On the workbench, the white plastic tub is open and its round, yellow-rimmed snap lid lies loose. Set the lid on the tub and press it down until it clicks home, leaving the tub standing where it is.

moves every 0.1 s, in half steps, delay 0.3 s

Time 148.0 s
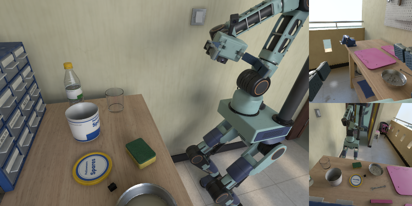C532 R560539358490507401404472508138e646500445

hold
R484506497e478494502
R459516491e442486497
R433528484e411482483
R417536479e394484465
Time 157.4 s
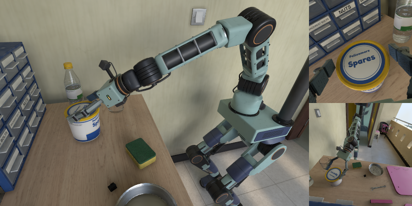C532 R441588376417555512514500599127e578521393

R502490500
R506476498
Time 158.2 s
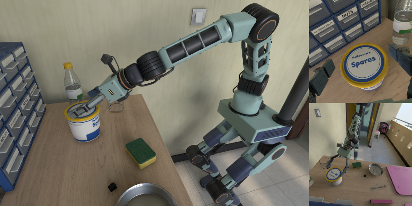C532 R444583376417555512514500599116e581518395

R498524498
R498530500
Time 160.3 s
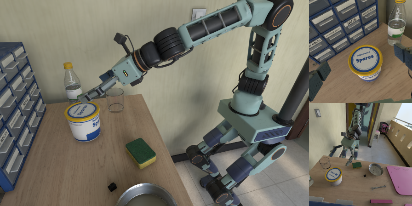C532 R456567374417555512514500599138e592509401

R498502500500500498500
R498502498
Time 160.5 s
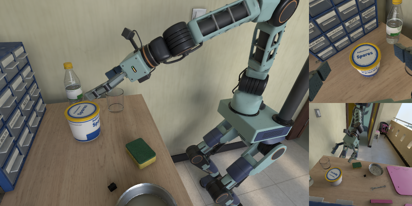C532 R461564373417555512514499599138e596507403

hold
hold
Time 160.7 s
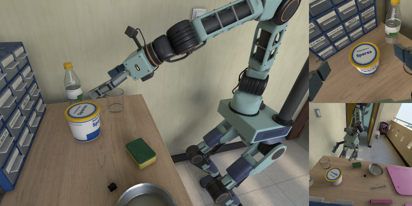C532 R463563373417555512514499599138e597506404

hold
hold
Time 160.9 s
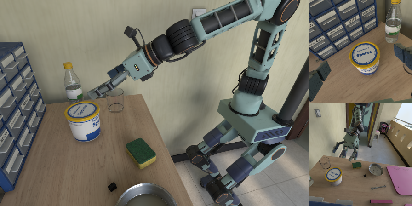C532 R462563373417555512514499599138e597506404

hold
hold
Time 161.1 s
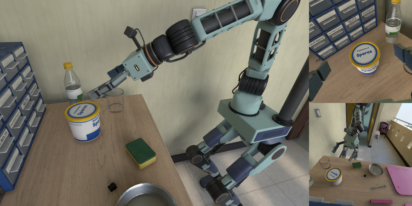C532 R462563373417555512514499599138e597506404

hold
hold
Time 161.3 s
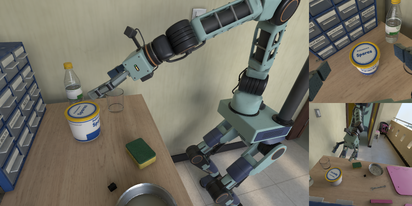C532 R462563373417555512514499599138e597506404

hold
hold
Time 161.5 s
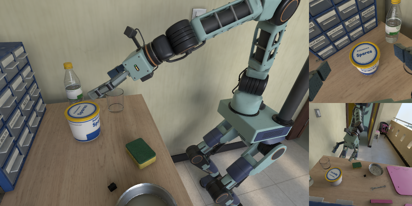C532 R462563373417555512514499599138e597506404

done
